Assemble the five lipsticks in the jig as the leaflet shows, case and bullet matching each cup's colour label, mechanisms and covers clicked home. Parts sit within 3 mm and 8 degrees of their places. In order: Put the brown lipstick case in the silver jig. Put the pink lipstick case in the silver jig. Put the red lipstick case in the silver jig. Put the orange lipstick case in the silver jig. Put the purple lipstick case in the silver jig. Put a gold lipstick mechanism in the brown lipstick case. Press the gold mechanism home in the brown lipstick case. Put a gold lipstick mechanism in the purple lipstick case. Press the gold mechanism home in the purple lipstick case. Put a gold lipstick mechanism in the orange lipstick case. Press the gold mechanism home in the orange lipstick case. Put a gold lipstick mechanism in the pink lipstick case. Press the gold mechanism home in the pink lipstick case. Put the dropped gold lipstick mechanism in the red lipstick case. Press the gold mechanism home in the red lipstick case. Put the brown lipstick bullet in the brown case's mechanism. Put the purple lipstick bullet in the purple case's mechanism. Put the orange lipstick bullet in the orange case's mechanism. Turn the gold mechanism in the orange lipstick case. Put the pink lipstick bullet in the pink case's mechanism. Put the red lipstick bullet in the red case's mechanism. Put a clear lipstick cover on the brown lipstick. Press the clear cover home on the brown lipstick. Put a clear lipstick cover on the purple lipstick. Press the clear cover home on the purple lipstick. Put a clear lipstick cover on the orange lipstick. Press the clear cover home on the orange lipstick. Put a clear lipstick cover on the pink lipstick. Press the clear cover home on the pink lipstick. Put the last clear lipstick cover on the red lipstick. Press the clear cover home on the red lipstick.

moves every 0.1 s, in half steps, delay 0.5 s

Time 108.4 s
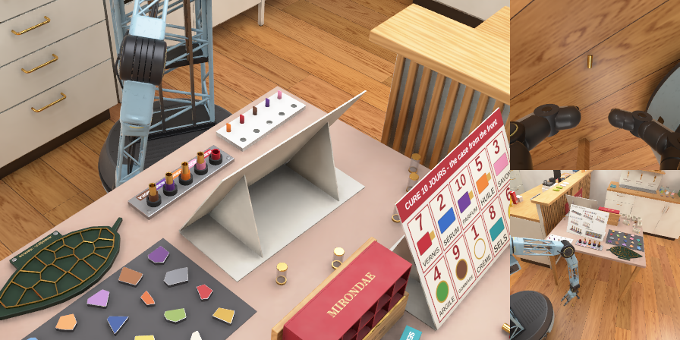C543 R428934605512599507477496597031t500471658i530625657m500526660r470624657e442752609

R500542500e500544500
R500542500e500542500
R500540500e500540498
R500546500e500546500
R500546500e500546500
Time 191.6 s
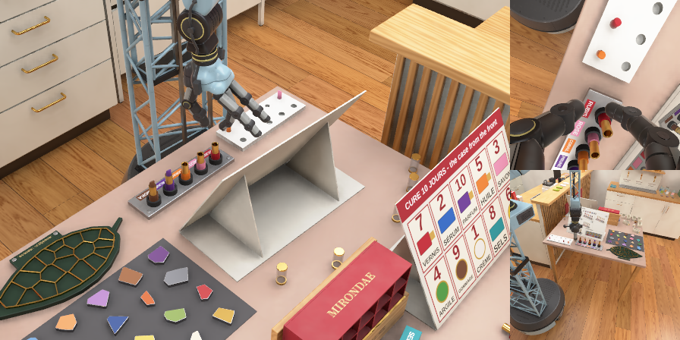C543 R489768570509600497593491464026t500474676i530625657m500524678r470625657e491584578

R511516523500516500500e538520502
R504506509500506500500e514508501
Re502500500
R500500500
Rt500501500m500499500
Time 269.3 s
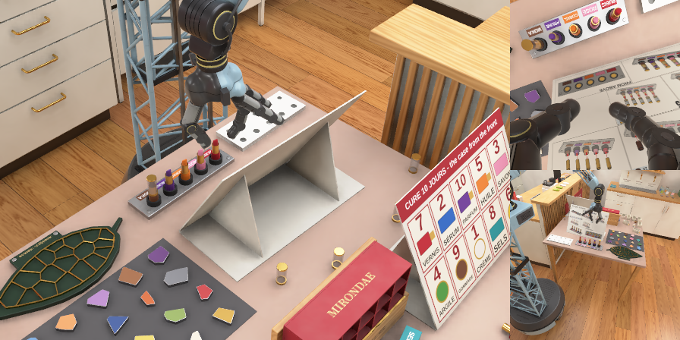C543 R497732515505600502590495544037t500468676i530625657m500529678r470625657e546597593

R632494480500484500500
R628530486500484498500
R619560490500484498500
R610584496500484498500
R600598500500486498500e526572492
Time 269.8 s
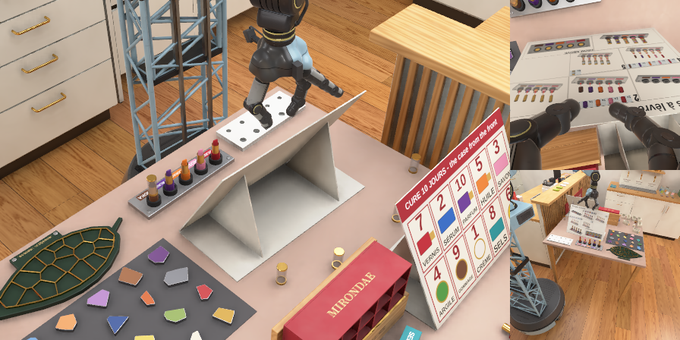C543 R528715510505600503581494558037t500468676i530625657m500529678r470625657e557591606

R594608503498486498500e523572491
R589610504498486498500
R589610506498486498500
R587612507498488498500
R583612506498488498500
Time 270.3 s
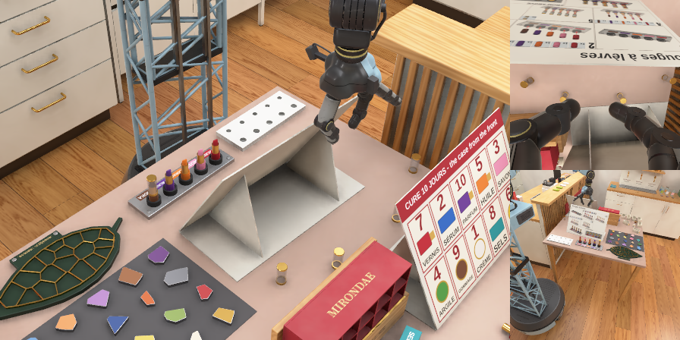C543 R560723507504600505572494569037t500468676i530625657m500529678r470625657e566604608

R574608506498490498500
R552590504498494498500
R530566503497496497500
R510534500
hold
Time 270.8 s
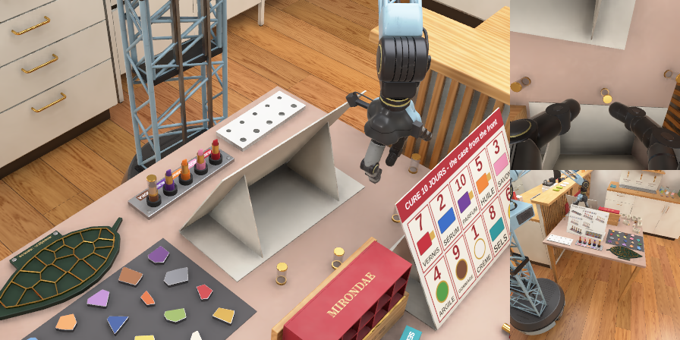C543 R583751508503600506563494577037t500468676i530625657m500529678r470625657e572625605

hold
hold
hold
R500512500t500503500m500498500
R500524500t500504499i500499501m500496499r500499501
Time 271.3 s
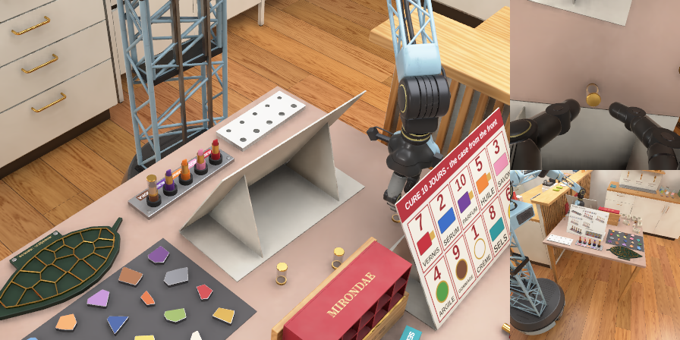C543 R596771509503600505559494581037t500468676i530625657m500529678r470625657e573643604

R498532502t500506498i500495505m500492498r500497503
R498532500t500503500i500499500m500498500r500499500
R500524500500500500500t500504500i500501499m500497501r500501499
R500518500t500503501m500498501r500502498
R500510500t500504500m500496500
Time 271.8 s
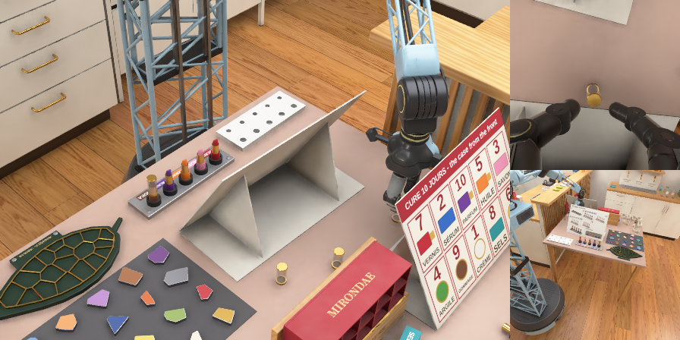C543 R596771509504600504559494581036t500469676i530625657m500528678r470625657e573643604

Rt500505500m500495500
Rt500505500m500495500
Rt500501499m500498499
Rt500503498i500496503m500494497r500496503
Rt500506497i500493506m500489495r500493506
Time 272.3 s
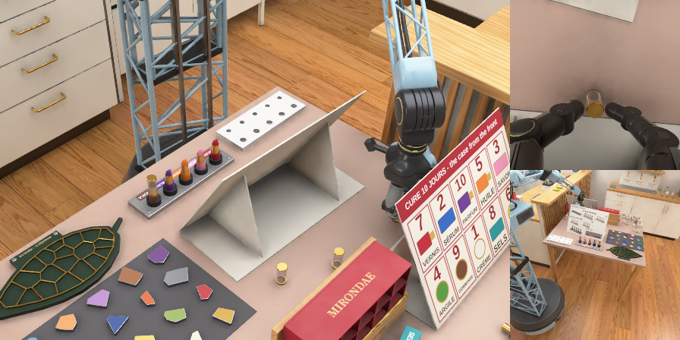C543 R595778509504600505559494581025t500475676i530624657m500523678r470625657e572649603

Ri500493506r500492506
Rt500507498i500492506m500490497r500492506
Ri500492506r500492506
Ri500492506r500492505
Ri500492505r500492505
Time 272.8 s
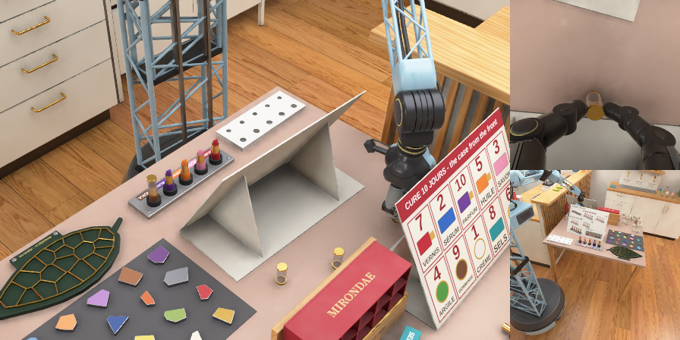C543 R595779509504600505559494581019t500477676i530624658m500520678r470624658e572649603

R498496500i500492505r500492505
R494474499i500492505r500492505
R488448497i500492505r500492505
R469416493i500493504r500491504e500428500
R449396489500498500500
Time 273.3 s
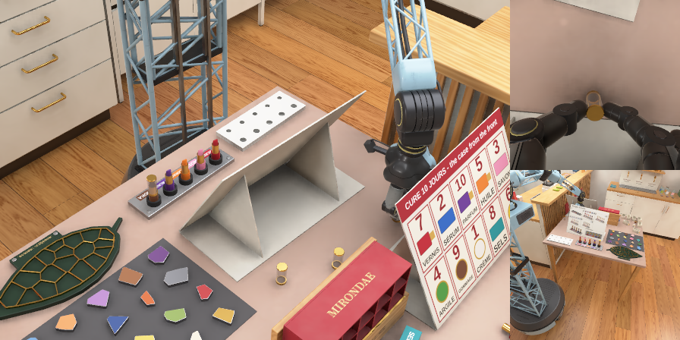C543 R595779509504600505559494581017t500478675i530612667m500519677r470611667e572649603

R434386483
R430384484502498500500
R428384482502496502500
R431382480
R430382484502496502500
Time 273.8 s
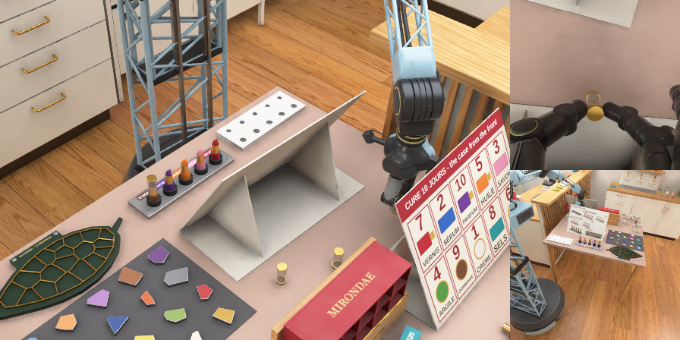C543 R593770508504600504559494581017t500478675i530600674m500519677r470599674e572641603

R429382486502496500500
R424388491502494500500e465418500
R415394497502490502500
R404406509502488502500
R393424521502484502500
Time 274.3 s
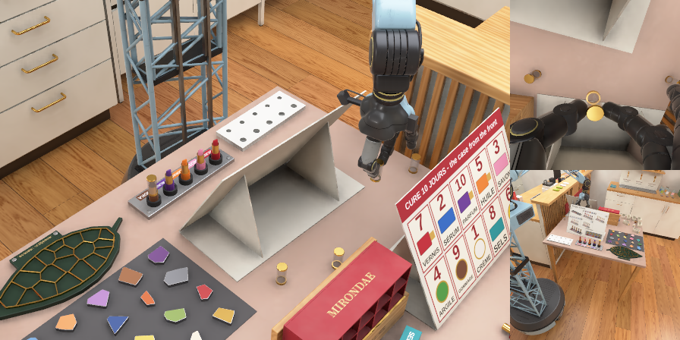C543 R576740504504600504557494582017t500478675i530598675m500519677r470595676e569617604

R381450529502482500500
R374476533502480500500
R371510535502480502500
R378538534502480502500
R384562531500482502500
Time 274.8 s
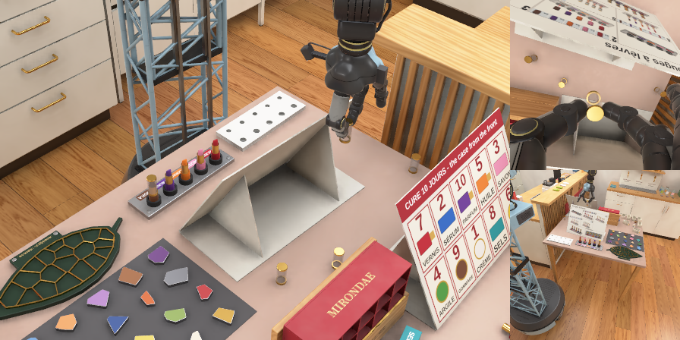C543 R555712503504600505551494586017t500478675i530598675m500519677r470595676e561596606

R390574526500482502500e457506462
R393582527500484502500
R398584526500484500500
R398586526500484500500
R396582524500484502500
